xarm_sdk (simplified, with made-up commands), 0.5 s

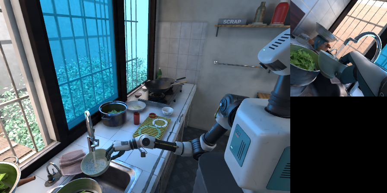R 587 -245 130, 62 20 -75, 72 23 66, 0, tips 15 41 123, 24 55 124, 6 57 125, -10 43 56, -22 42 51. Base. Camera 351 407 819, 6 -91 -41, -100 -7 2
arm.set_servo_cartesian([587.1, -245.1, 129.6, 138.9, 0.0, 108.0])
arm.set_gripper_position(3)
arm.move_thumb(15.0, 40.7, 122.8)
arm.move_index(24.0, 55.0, 124.2)
arm.move_middle(5.8, 57.0, 125.1)
arm.move_ring(-10.5, 43.1, 55.7)
arm.move_little(-22.0, 41.9, 50.9)
base.move(0.0, 0.0, 0.0)

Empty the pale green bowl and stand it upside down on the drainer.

arm.set_servo_cartesian([590.8, -232.5, 132.1, 138.0, -0.2, 108.0])
arm.set_gripper_position(0)
arm.move_thumb(22.0, 62.7, 112.8)
arm.move_index(21.7, 45.7, 120.2)
arm.move_middle(5.2, 44.1, 117.4)
arm.move_ring(-10.6, 42.8, 55.8)
arm.move_little(-21.3, 41.1, 51.1)
base.move(0.0, -0.1, 0.0)
